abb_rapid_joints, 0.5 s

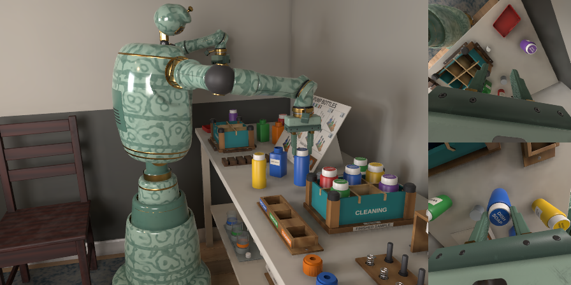R joints 80 98 -82 98 119 -95 -41, 353 -595 949, 0 0 -100, -94 34 0, 41. L joints 112 56 -88 96 146 -128 23, 500 302 1120, 0 0 -100, 91 42 0, 44. Torso joints 327. Base. Camera -415 -1559 1325, 40 88 -27, 90 -43 -4
T_ROB_R: MoveAbsJ [79.9,97.7,-82.3,98.3,118.7,-94.9,-40.8], vmax, fine, tool0;
T_ROB_R: g_MoveTo 41.2;
T_ROB_L: MoveAbsJ [112.1,55.8,-88.3,96.5,145.6,-127.8,22.7], vmax, fine, tool0;
T_ROB_L: g_MoveTo 44.4;
Set_torso [327.1];
Set_base [0.0,0.0,0.0];

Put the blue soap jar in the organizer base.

T_ROB_R: MoveAbsJ [84.6,94.6,-66.3,108.6,136.7,-123.5,-29.6], vmax, fine, tool0;
T_ROB_R: g_MoveTo 35.2;
T_ROB_L: MoveAbsJ [112.1,55.8,-88.3,96.4,145.6,-127.8,22.6], vmax, fine, tool0;
Set_base [-0.1,-0.1,0.0];
